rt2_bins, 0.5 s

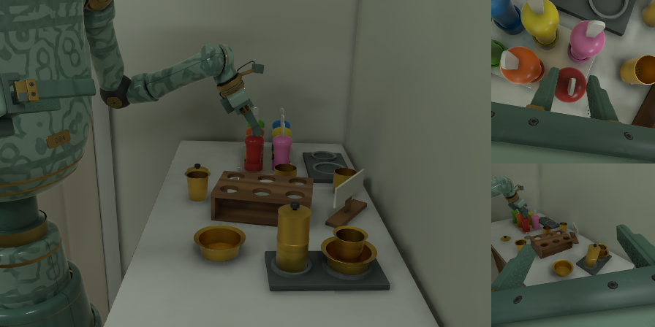R 352 -190 1169, 43 90 -7, 86 -38 35, 110. L 356 490 943, 43 27 -86, 52 -86 -1, 38. Base. Camera 825 -705 1326, -36 86 -35, 92 39 2

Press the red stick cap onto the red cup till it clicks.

0 128 128 128 128 128 128 0 124 125 181 128 128 128 73 128 128 128
